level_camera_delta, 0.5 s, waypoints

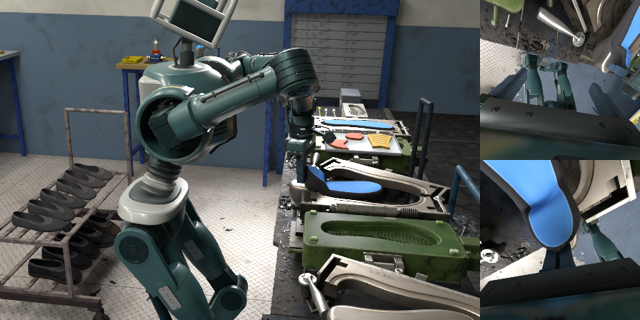R 183 546 1306, 4 100 -2, -42 0 -91, 3. L 172 471 1544, 0 91 -42, 1 -42 -91, 110. Base. Camera 743, 1 36 93, 100 -2 0

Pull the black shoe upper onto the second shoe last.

R481492492502472508497 B500500500
